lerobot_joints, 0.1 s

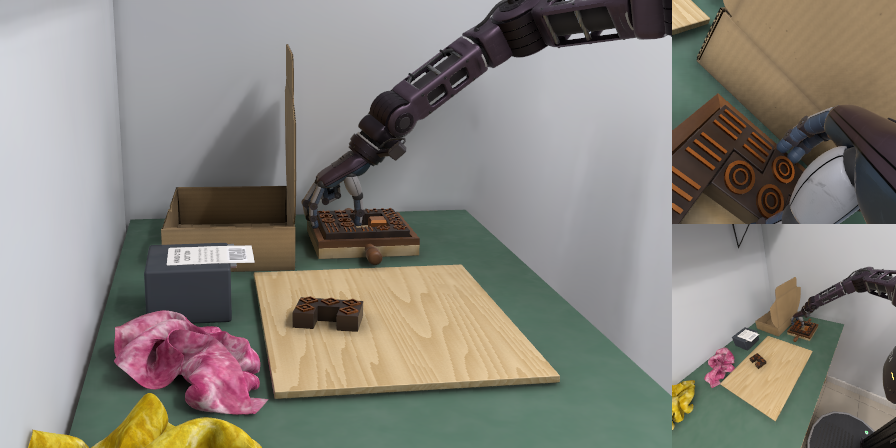R joints 78 63 -113 74 74 -21 28, 546 -402 823, 0 -1 -100, 100 0 0, 60, tips 12 2 105, 20 75 105, 5 74 105, -9 35 47, -18 35 42. Torso joints 680. Base. Camera 749 1040 1224, -14 -95 -27, -99 14 1
{"j1.pos": 78.0, "j2.pos": 62.7, "j3.pos": -113.2, "j4.pos": 73.9, "j5.pos": 74.1, "j6.pos": -20.5, "j7.pos": 27.6, "grip.pos": 75, "thumb_x.pos": 12.4, "thumb_y.pos": 1.7, "thumb_z.pos": 104.7, "index_x.pos": 19.7, "index_y.pos": 74.7, "index_z.pos": 105.4, "middle_x.pos": 5.4, "middle_y.pos": 74.0, "middle_z.pos": 104.9, "ring_x.pos": -8.8, "ring_y.pos": 35.3, "ring_z.pos": 46.7, "little_x.pos": -18.4, "little_y.pos": 35.5, "little_z.pos": 42.5, "t1.pos": 680.1, "forward.pos": 0.0, "left.pos": 0.0, "turn_left.pos": 0.0}

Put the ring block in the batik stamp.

{"j1.pos": 78.4, "j2.pos": 63.2, "j3.pos": -113.1, "j4.pos": 74.6, "j5.pos": 73.8, "j6.pos": -21.1, "j7.pos": 27.8, "grip.pos": 75, "thumb_x.pos": 12.5, "thumb_y.pos": 2.8, "thumb_z.pos": 104.6, "index_x.pos": 19.6, "index_y.pos": 75.5, "index_z.pos": 105.0, "middle_x.pos": 5.4, "middle_y.pos": 75.6, "middle_z.pos": 105.0, "ring_x.pos": -9.0, "ring_y.pos": 35.5, "ring_z.pos": 46.6, "little_x.pos": -18.0, "little_y.pos": 35.5, "little_z.pos": 42.4, "t1.pos": 680.0, "forward.pos": 0.0, "left.pos": -0.2, "turn_left.pos": 0.0}
